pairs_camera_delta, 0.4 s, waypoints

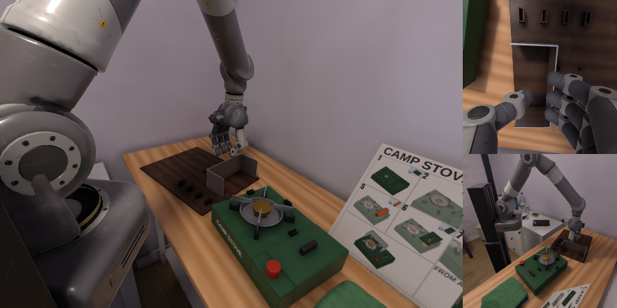R -10 -15 799, -10 87 49, -72 -40 56, 18, tips 0 -22 176, 30 19 178, 0 19 178, -30 19 178. Base. Camera 508, 5 -89 -46

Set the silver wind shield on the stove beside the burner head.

position x=-11 y=+8 z=+47 rotation rx=+0.5 ry=-0.4 rz=-0.2 grip=+1 thumb thumb_x=+0 thumb_y=+0 thumb_z=+0 index index_x=+0 index_y=+0 index_z=+0 middle middle_x=+0 middle_y=+0 middle_z=+1 ring ring_x=+0 ring_y=+0 ring_z=+0 | base forward=+0 left=+0 turn_left=+0.0
